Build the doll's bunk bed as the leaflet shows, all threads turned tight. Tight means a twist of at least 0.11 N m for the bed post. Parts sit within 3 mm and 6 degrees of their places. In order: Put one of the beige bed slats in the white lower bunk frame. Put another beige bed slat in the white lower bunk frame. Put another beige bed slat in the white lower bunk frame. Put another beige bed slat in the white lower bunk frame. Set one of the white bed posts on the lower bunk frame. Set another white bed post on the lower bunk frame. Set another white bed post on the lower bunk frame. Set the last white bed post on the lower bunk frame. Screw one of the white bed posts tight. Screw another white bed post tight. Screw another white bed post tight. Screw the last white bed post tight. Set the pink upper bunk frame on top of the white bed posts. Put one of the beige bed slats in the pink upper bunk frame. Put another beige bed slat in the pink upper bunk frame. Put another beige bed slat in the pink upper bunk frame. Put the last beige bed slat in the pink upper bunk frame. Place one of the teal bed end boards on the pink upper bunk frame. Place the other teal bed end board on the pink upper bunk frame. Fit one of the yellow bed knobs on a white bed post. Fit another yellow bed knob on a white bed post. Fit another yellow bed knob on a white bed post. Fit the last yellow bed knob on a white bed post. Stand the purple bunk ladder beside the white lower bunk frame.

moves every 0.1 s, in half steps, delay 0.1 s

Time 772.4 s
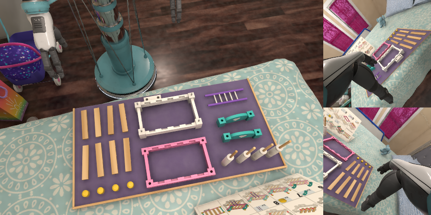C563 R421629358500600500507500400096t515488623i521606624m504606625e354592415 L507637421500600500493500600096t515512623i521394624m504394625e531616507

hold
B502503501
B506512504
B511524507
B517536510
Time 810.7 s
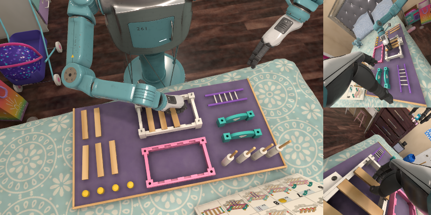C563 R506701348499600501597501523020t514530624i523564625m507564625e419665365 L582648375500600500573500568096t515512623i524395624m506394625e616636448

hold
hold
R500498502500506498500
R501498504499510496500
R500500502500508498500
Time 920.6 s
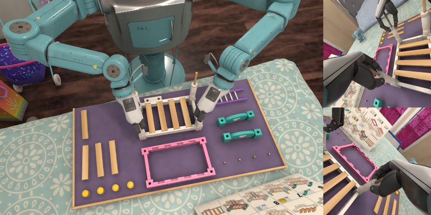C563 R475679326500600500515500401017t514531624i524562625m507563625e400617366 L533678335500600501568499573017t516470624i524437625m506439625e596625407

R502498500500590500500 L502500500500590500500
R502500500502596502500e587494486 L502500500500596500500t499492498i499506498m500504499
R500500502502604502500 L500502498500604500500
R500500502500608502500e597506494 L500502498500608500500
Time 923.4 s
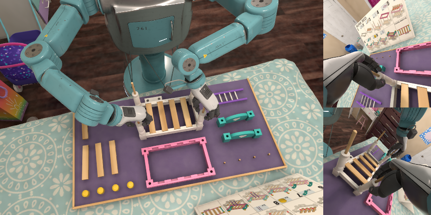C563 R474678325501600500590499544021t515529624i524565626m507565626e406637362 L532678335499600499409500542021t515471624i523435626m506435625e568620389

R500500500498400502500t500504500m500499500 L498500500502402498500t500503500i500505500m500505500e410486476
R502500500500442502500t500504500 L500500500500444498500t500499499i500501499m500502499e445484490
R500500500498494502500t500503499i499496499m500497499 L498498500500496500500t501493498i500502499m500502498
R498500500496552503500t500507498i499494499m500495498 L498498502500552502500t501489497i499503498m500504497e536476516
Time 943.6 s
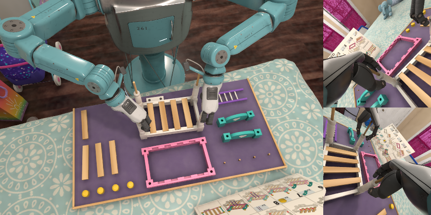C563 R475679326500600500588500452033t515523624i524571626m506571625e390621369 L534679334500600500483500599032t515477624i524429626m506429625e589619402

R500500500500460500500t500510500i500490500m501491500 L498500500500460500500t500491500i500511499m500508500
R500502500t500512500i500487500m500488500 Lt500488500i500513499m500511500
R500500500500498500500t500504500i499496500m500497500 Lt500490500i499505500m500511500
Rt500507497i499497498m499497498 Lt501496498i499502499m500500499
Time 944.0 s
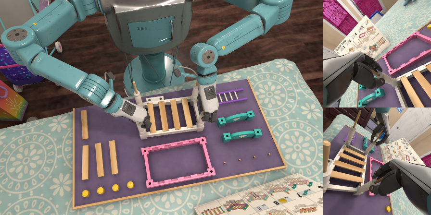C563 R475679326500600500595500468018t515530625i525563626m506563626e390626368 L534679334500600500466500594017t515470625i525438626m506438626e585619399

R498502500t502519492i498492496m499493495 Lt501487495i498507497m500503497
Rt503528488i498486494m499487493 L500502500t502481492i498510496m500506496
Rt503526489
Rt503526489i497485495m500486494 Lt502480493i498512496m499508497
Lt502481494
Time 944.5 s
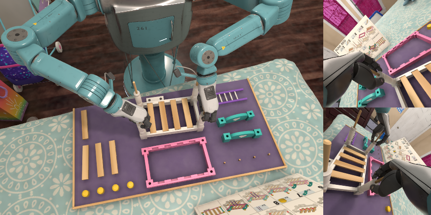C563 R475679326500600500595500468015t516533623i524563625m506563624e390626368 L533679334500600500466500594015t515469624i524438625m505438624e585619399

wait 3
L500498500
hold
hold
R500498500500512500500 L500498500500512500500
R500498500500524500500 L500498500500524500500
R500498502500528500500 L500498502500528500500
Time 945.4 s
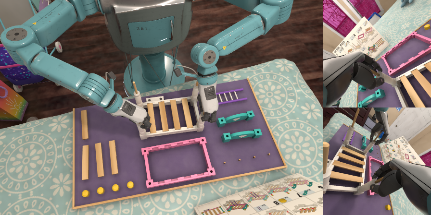C563 R475679326500600500592500460015t516533623i524563625m506563624e390624369 L533679334500600500475500597015t515468624i525438625m505438624e587619400

R500500502500530500500 L500500500500530500500
R500500500500530500500 L500500500500530500500
R500500500500530500500 L500500500500530500500
R500500500500530500500 L500498502500530500500
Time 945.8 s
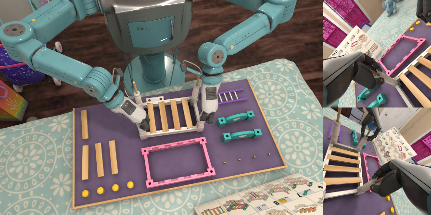C563 R475679326501600500581500441015t515533623i524562625m506563624e389621369 L533679334500600500496500600015t515468624i525438625m505438624e591621403

R500500500500530500500 L500498502500528500500
R500498500500530502500e510480500 L500500500500528500500e512500512
R500498500500530502500 L500500500500530500500
R500498500500530500500 L502498500500530500500
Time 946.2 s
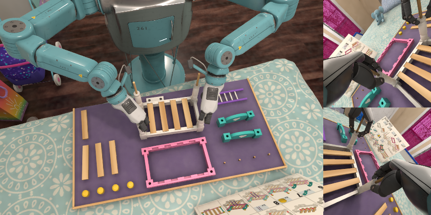C563 R475679326500600500566500425015t513533623i524562625m506564625e391618369 L533679334500600500518500598015t515468624i525438625m505438624e594622406

R500500500500530500500 L502498500500530502500
R500500500500530500500 L502500500500530500500t502479493i497513496
R500500500500528500500 L502500502500528500500t502477491i497514495m500509496
R498498500500522500500 L500498502500520500500t502474490i497516494m500511496
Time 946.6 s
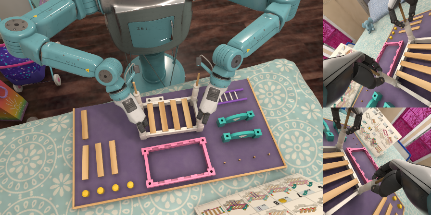C563 R475679326501600500549500413015t511533623i524561625m507564625e394617369 L534679334500600500539500592015t516468624i524437625m505438624e596624407

R498498500500516500500 L500498500500514500500t502473489i497518493m500511495
R498500500500512502500t509526489m499485494 L500500500500510500500
R500500500500500500500 L500500500500500500500t501474489
hold
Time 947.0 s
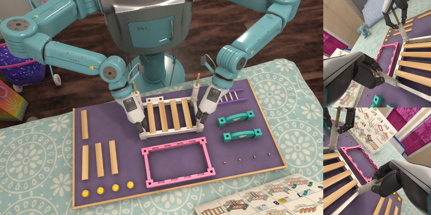C563 R475679326500600500543500410014t511533623i524561625m507564625e395617368 L534679334500600499545501589014t516467624i525438625m505438624e596624407

Rt511527489
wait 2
L500498502500502500500
L500498502500512500500
L500500502502524500500
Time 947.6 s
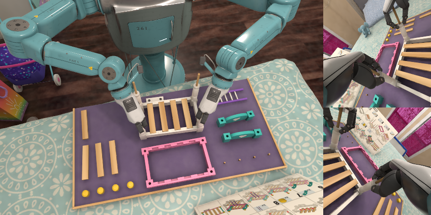C563 R475679326501600500544500410015t511533623i524561625m506564625e394617368 L534679334500600499545501589014t516467624i525438625m505438624e596625407

Rt512527489 L500500502502530500500
L498500502502530500500t500474489
L498500502500530500500
L500500502500530500500
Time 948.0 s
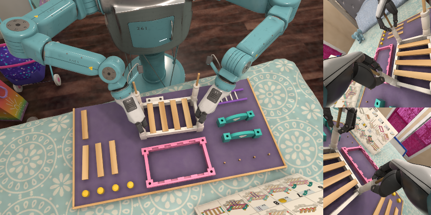C563 R475679326501600500544500410015t512533623i524561625m506564625e394617368 L534679334500600500563500578014t517467624i525438625m505438624e596627407

L500500502500530500500
L500500500500530500500
L498498500500522500500t498474489m501510496
R500500500500500500500 L500500500500496500500
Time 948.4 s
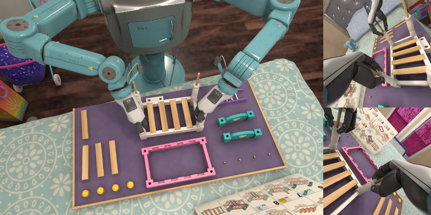C563 R475679326501600500544500410015t512533623i524561625m506564625e394617368 L534679334500600500577500563014t518467624i525437625m505439624e595630406

Rt512527489 L500500502500488500500
hold
hold
hold
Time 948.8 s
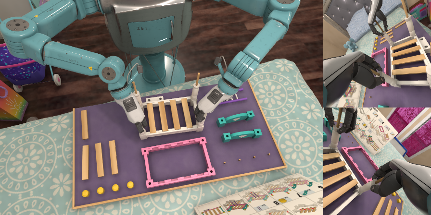C563 R475679326501600500544500410015t513532623i524561625m506564625e394617368 L534679334499600500575500567014t517467624i525438625m506438624e596630406

R500498500500508500500 L500500500500510498500t497474489
R500498500500512502500t512528488 L500500500500518498500
R500498500498510502500 L500500500500516500500
hold
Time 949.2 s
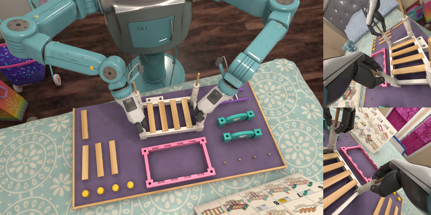C563 R475679326500600500540500408015t513532623i524561625m506563625e396617368 L534679334500600500579500561014t517467624i525438625m506438624e595631405

hold
hold
Rt506515495i498493497m499493497 Lt497486495i498509497m500505498
R500498500500500500500t499500500i500499500m500499500 Lt501500500i500501500m500501500
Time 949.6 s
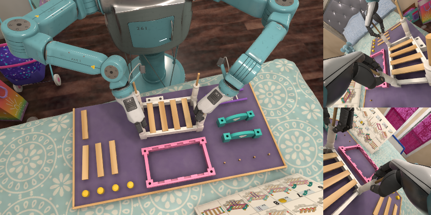C563 R475679326500600500540500408017t513531624i525562625m506564625e396617368 L534679334500600500580500560017t518469624i525436626m506438625e595631405

Rt500499500i500501500m500501500 Lt500501500i500499500m500499500
Rt500499500i500502500m501502500 Lt499501500i500499500m500498500
Rt501499500i500502500m500502500 Lt499501500i500498500m500497500
Rt501498500i500502500m500503500 Lt499502500i500498500m500497500
Rt501493500i500507500m500507500 Lt499508500i499493500m500493500
R500496500t501493500i499507500m500505500 L500496500t498507500i499495499m501493500
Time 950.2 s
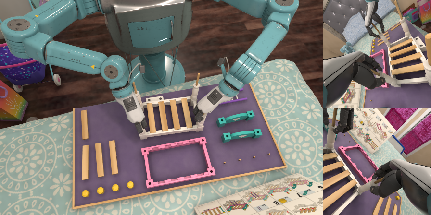C563 R475679326500600500539500408022t514529624i525565625m506567625e396617368 L534679334500600500581500559021t517471624i525434626m506434625e595631405

R500476500t501495500i499505500m500503500 L500478500m501496500
R500448500 L500456500i499499500
R500412500 L499434496498502498500
R502392498500498502500e501450518 L502428487495506495500e487462494
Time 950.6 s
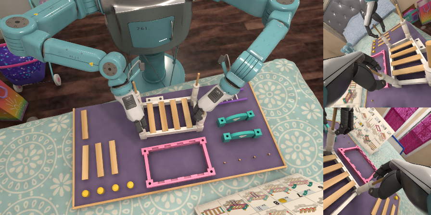C563 R475671326500600500539500408033t515523624i524571625m506571625e395612370 L534672334500600500581500559033t516477624i524429625m507429625e595628405

R503406485497482507500e505462513 L503456473488512492500
R509438472494464511500e513480504 L506500456481520487500
R510474457491448516500 L508552444477526486500
R511490451487440517500 L509584437473528485500
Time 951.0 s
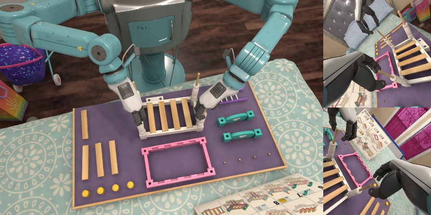C563 R476654322494600496555500416033t515523624i524571625m506571625e397607371 L535667327506599489587500550033t516477624i524429625m507429625e590627401

R509500451483438515500 L510600435469530486500
R509502451482438514500t500502501i500498500m500497500 L510604435467532488500t499498500i500503500m500502500e476562478
R509502451480436512500t501502500i500499500m500499500 L511602437470530489500t500498500i500502500m499500500
R507500452478436510500t501509499i500496500m500495499 L510592445472526491500t500491498i500504499m499503499
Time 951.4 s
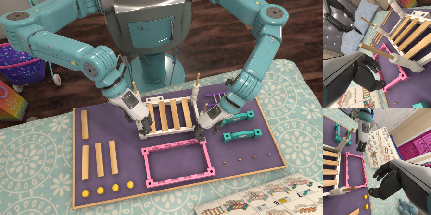C563 R478653311489597481586500450032t515523624i524570625m506570625e401613367 L537688312510593466596500529031t515476624i524430625m507430625e585641396

R507502450477436506500t500502500i500499500m500499500 L507574464481516495500t500499500i500501500m500500501
R505504450476438504500t501507499i500497499m500496499 L505554483489508498500t500495499i500503499m500503500
R504508455476440502500t500497501i500501500m500501501 L501528494t500503501i500499500m500500501
R504518458480446500500e528534487 Lt500499500i500501500m500501500
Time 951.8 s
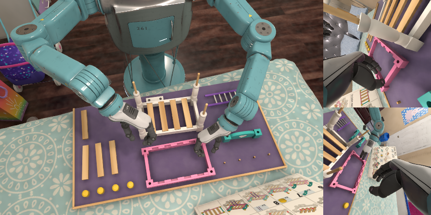C563 R480654300498592461600499494023t516529624i524567625m506567625e405622364 L538702305509589454598500518024t515472623i524433625m506431625e581650395

R503556471486462501500e518542488 L500500500t500503501i500499501
R501598484492480500500e500556492
R499626492e489566496 Li500499500
R500636498498498500500e490566500
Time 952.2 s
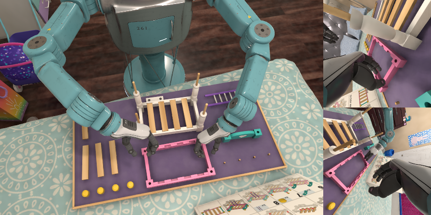C563 R481668294509589455598499517028t515526625i524569625m506568626e407633362 L538702305509588454598500518027t515474624i524432626m506432625e581650395

R500634502e498566502
R500626502e505564503
R500598500e507550503
R500568500
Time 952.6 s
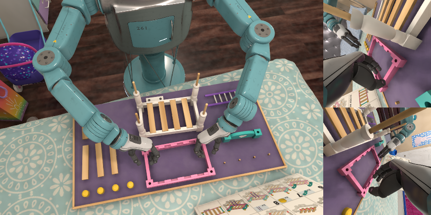C563 R481696294509588454598500518028t515526625i524569625m506568626e407646362 L538702305509588454598500518027t515474624i524432625m506432625e581650395

R500532500
hold
R500500500
hold
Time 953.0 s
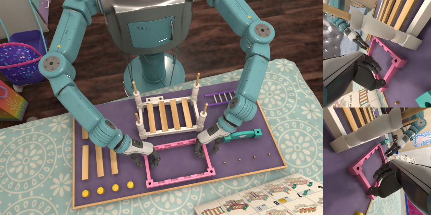C563 R481702294509588454598500518028t515526625i524569625m506568626e408648362 L538702305509588454598500518027t515474624i524432625m506432625e581650395

hold
hold
R500512500 L500512498
R500524500 L500526498
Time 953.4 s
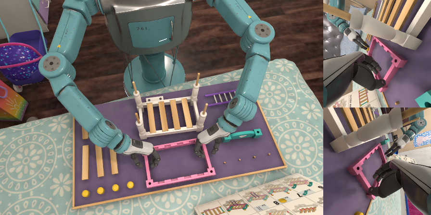C563 R481703294509588454598500518028t515526625i524569625m506568626e408649362 L538703305509588454598500518027t515474624i524432625m506432625e581650395

R500532498 L500534500
R502534498t500504500i500498500m500496500 L502532500t500497500i500502500m500502500
R502532500t500506500i500492500m500494500 L502532500t500495500i500508500m500508500
R500528500i500490500 L500528500i500510500m500510500
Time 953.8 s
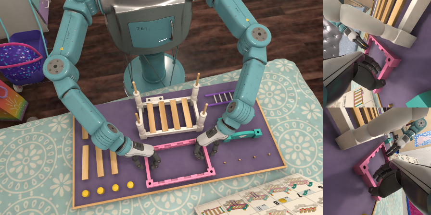C563 R481710294509588454598500518022t515528625i524566625m506565626e410653363 L538710305509588454598500518023t515472624i524434625m506434625e579654395

R498516500t500505500i500495500m500494500 L498518500t500496500i500505500m500505500
Rt500505500i500496500m500495500 Lt500496500i500504500m500504500
Rt500502499i500499500m500498499 Lt500496500
Rt500507498i499495499m500496498 Lt500496500i500504500m500504500
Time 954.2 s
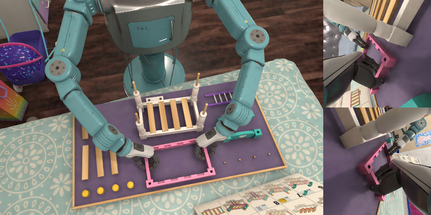C563 R481712294509588454598500518011t516534625i524560626m506560626e410654363 L538712305509588454598500518011t516467624i524441626m506441625e579655395

Rt501513496i499492498m500494497 Lt499498500
Rt502519493i498489496m499491496 Lt500493498i500503499m500503499
Lt501486495i499506497m500506496
Rt502518493i498490496m499491496 Lt502483494i499507497m499507496
Lt501486495
Lt501484495i498508498m499509497
Lt502483494i498509497m500509496
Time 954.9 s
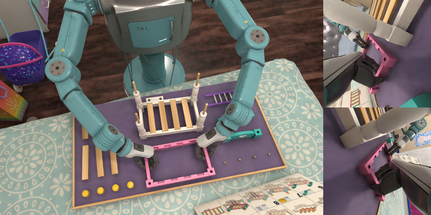C563 R481712294509588454598500518007t515536624i523558625m506558625e410654363 L538712305509588454598500518007t515465624i523443625m506443625e579656395

Lt502483494
R500496500 L502498500t502484494i499508497m500508496
R500478500t501517494m500492497 L502480500t502485495i499507498m499507497e506482501
R500456500 L502456500t501488496i499505498m499506497e512470500
R500434500 L500432500t501490497m499505498e514460501
R500420500t502516494i499491497 L500420500t501491497i499505498
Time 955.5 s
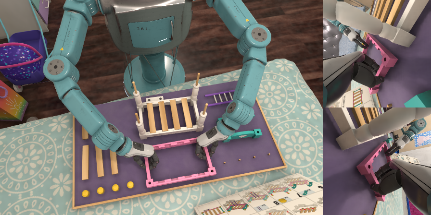C563 R481706294509588454598500518007t515536624i523558625m506558625e408650363 L538706305509588454598500518007t516465624i523443625m506443625e581650395

R500408500e489448496 L500408500
R498402500t501515495m499493497e491444496 L500402500t501489496m500506497
R498400500i498492497e495446497 L500398500t501487496i499506498m500507497
R500400500t501514495e502450498 L502398500t501486496i499507498
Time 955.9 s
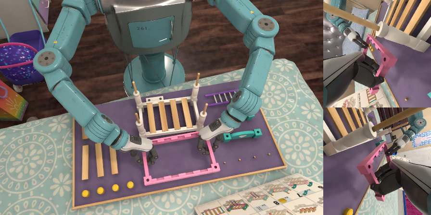C563 R481686294509588454598500518007t516536624i524558625m506558625e406639362 L538686305509588454598500518007t516465624i523443625m506443625e583640395

R500400500e504452499 L502398500t501485495m499508496
R500400502e505452503 L501402504t501486495
R497404515e495452505 L497404515t501487495
R494410532e481452510 L495408529t501488496m500507497
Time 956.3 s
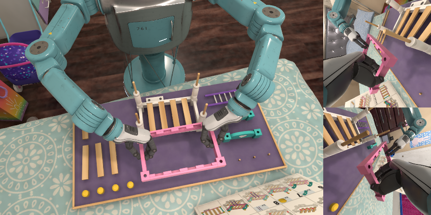C563 R481665294509588454598500518007t515536624i524558625m506558625e406628362 L538665305509588454598500518007t516465624i524443625m506443625e583629395

R490428557 L492428554
R486448578500502500500 L489450573498502500500
R485474594500504500500 L486474588e554484549
R484490599 L485490594500504500500i499506498e553488553
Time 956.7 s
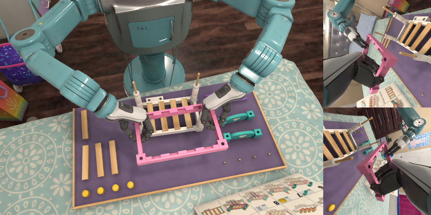C563 R479651308508588453599500517007t515536624i524558625m506558625e395621367 L536651318508588453598500518007t516465624i524443625m507443625e592623403

R482498601500502500500 L486498596t501488496e549492554
R482500601 L486502596502504502500e542494551
R482502601502502500500 L485502594
R485506592e459488530 L486504588502504500500
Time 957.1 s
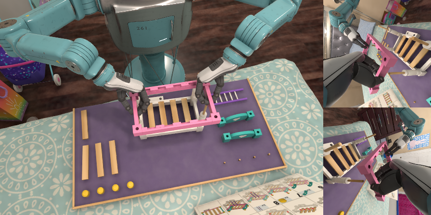C563 R475650329507588453599500515007t515536624i524558625m506558625e382619374 L533650338507588453599500515007t516465624i524443625m507443625e601622415

R488514567502502502500e470494522 L489514563
R493522538 L494524536
R497520515 L499520514
hold
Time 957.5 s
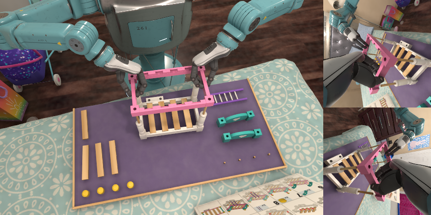C563 R473653342506588453599500514007t515536624i524558625m506558625e378619377 L531653350507588453599500514007t516465624i524443625m507443625e605623419

hold
hold
R500504498
R500506498 L500506498
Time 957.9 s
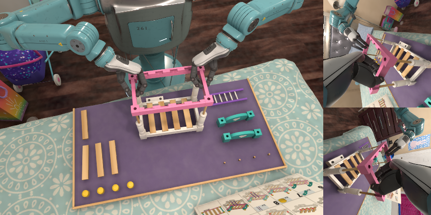C563 R473653342507588453599500514007t515536624i524558625m506558625e378619377 L531653350507588453599500514007t516465624i524443625m507443625e605623419

R498510498 L500510498
R497512496 L499512496
R497514496 L500512498502500500500
R500512498 L500514498
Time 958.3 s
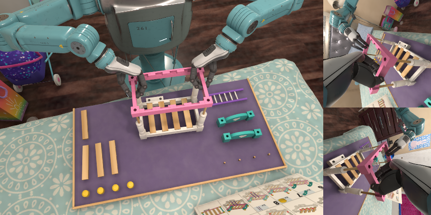C563 R473656342506588454599500514007t515536624i524558625m506558625e378620377 L531655350507588454599500514007t516465624i524443625m507443625e605624419

R500512500 L500512500
L500508500
hold
hold
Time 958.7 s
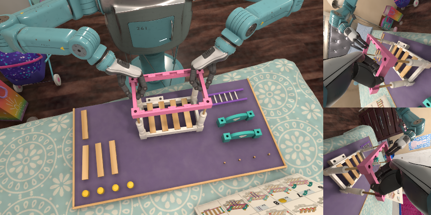C563 R473657342506588454599500514007t515536624i524558625m506558625e378621377 L531657350507589454599500514007t516465624i524443625m507443625e605625419

R500502500502500500500 L500502500
R500518500 L500518500
R500534500 L500534500t502489497m499507497
R500546500 L500546500
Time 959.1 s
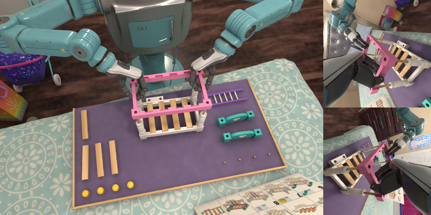C563 R473661342507589454599500514007t515536624i524558625m506558625e377623377 L531661350507589454599500514007t516465624i524443625m507443625e605626419

R500550500 L500548500
R498550500e494514501 L500548502
R498546500 L500546502
R500534500 L500534500i499505498m499506497
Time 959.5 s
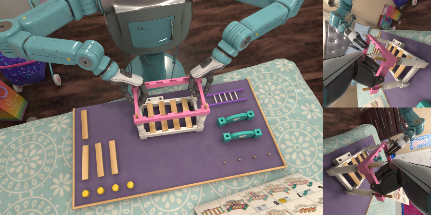C563 R473671342507589454599500514007t515536624i524558625m506558625e377626376 L531671350507589454599500514007t516465624i524443625m507443625e606631419

R500522500 L502522500t501490497
R500510500 L502510500
hold
L500500500
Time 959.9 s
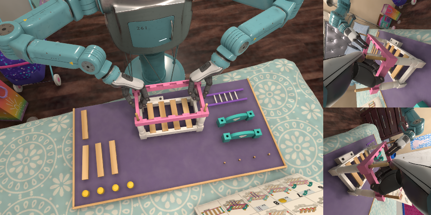C563 R473675342507589454599500514007t515536624i524558625m506558625e377628376 L531674350507589454599500514007t516465624i524443625m506443625e606632419

Lt502489496
Rt500510497i499493498m500495498 Lt501491498i499504499m500505498
Rt500504499i500498499m500498499 Lt500497499i500501499m500502499
Rt500499500i500501500m500501500 Lt500501500i500499500m500499500
Rt500499500i500501500m500501500 Lt500501500i500499500m500499500
Rt500498500i500502500m500502500 Lt500502500i500498500m500498500
Rt500498500i500502500m500502500 Lt500502500i500498500m500498500
R498496500 L500496500t500506500i500494500m500494500
R496474501t500493500i500507500m500507500 L502476502t500506500i500493500m500492500
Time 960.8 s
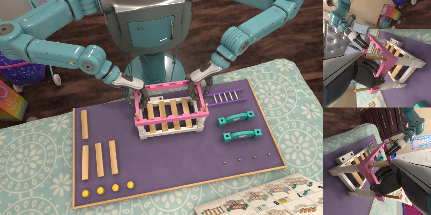C563 R473675342507589454599500514013t515533624i524561625m506561625e377628376 L531674350507589454599500514013t516468624i524440625m506440626e606632419

R490452500502500500500t500490500i500510500m500510500 L509454504502496500500i500494500m500494500e501474506
R460438495508500500500 L537438511511488502500e511466524
R428440493517498503500t500494500 L567434522519480505500
R403460494523496504500 L596448533523472506500
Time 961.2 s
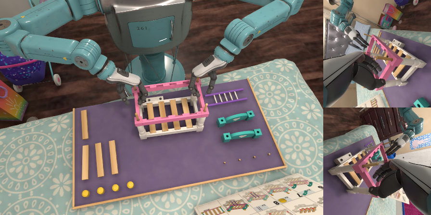C563 R467664341506591458599500514031t515524624i524570625m506571625e372625381 L536664352508591459598500520025t516473624i524433625m506433626e608626424

R389484492525494503500 L613468538528466509500
R374498489527496505500 L623480540530462511500
R364502489532496506500e467510539 L626482541531460513500
R360506490532494508500e475506531 L624482542529462515500
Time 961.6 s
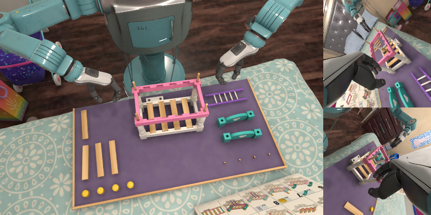C563 R442661340505597476599499517034t515522624i524571625m506571625e363628391 L560657360509598480590500544025t516473624i524433625m506433626e614628439

R364514489530494509500e482508524 L617484539525464516500
R382550490528496507500 L593490529521472512500
R409586493522498506500 L563492521514482510500
R446612496513498506500 L530496511507490505500
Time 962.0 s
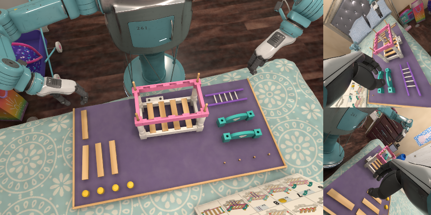C563 R416668339502600496598498521034t515522624i524571625m506571625e360632394 L582654368501600498578501563025t516473624i524433625m506433626e616629448

R479620498 L511500504
R496624499
R498624500e503524495
R498600500
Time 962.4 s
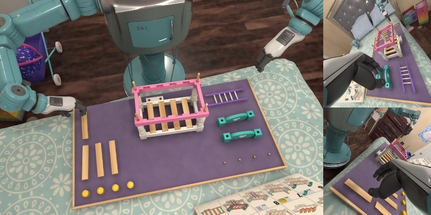C563 R411694339500600501598499522034t515522624i524571625m506571625e360638394 L584654369500600500576501565025t516473624i524433625m506433626e616629449

R500566500
R500534500
hold
R500500500
